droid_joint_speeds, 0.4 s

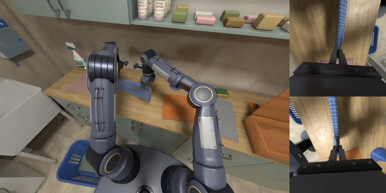R joints -24 70 54 45 -61 98 -22, 511 148 171, 0 0 -100, 99 -15 0, 7. L joints -14 40 -51 64 12 78 -126, 546 388 171, 0 0 -100, -99 14 0, 7. Torso joints 505. Base. Head 17 50. Camera 47 25 654, 61 19 -77, 30 -95 0

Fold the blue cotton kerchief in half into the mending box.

[0.44, -0.38, 0.17, 0.67, 0.11, -0.02, 0.05, 0.96, -0.58, -0.23, -0.15, 0.45, -0.14, -0.07, 0.39, 0.96, -0.001, 0.000, 0.000, 0.000, 0.00, 0.00]
